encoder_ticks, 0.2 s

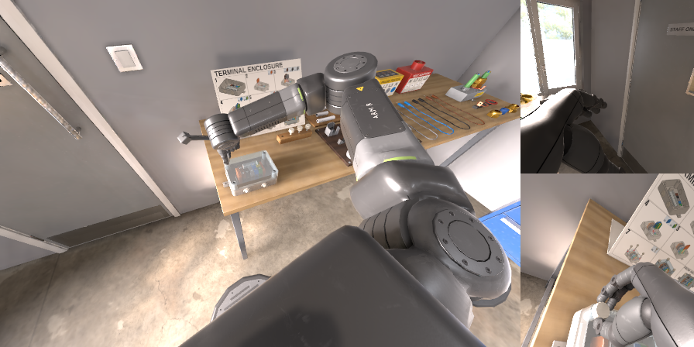R joints 100 37 -114 108 54 -77 106, 506 -178 90, 0 1 -100, 90 -44 0, 17, tips 15 28 124, 24 61 126, 6 60 125, -10 43 56, -22 42 51. L joints 77 122 -30 139 75 -71 102, 295 444 449, 74 -9 -66, -40 -86 -33, 96, tips 15 12 123, 21 -106 124, 4 -106 125, -13 -107 122, -28 -104 102. Torso joints 348. Base. Head -32 50. Camera 59 -40 554, 53 -34 -78, -54 -84 1
3186,2472,752,3273,2663,1177,3252,17,15,28,124,24,61,126,6,60,125,-10,43,56,-22,42,51,2921,3432,1705,3633,2906,1236,3209,96,15,12,123,21,-106,124,4,-106,125,-13,-107,122,-28,-104,102,348,0,0,2048,1680,2622

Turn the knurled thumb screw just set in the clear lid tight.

3173,2372,772,3178,2773,999,3486,2,19,43,120,22,50,123,6,54,123,-11,43,55,-22,42,51,2919,3430,1711,3630,2909,1234,3207,96,15,12,123,21,-106,124,4,-106,125,-13,-107,122,-28,-104,102,345,0,0,2048,1680,2622
